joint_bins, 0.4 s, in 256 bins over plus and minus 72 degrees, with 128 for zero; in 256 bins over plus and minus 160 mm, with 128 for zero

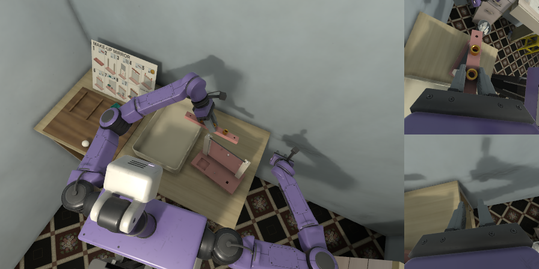R joints 83 89 81 115 -121 -51 -110, 553 -441 925, 70 -12 -71, -17 -98 -1, 30. L joints 89 11 113 73 73 109 -56, 495 -90 1120, -22 -51 -83, -97 1 25, 29. Torso joints 751. Base. Camera 45 -143 1935, 44 10 -89, 30 -95 4

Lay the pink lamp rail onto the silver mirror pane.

128 128 128 128 128 128 128 80 114 120 130 133 129 106 112 0 128 128 128 128
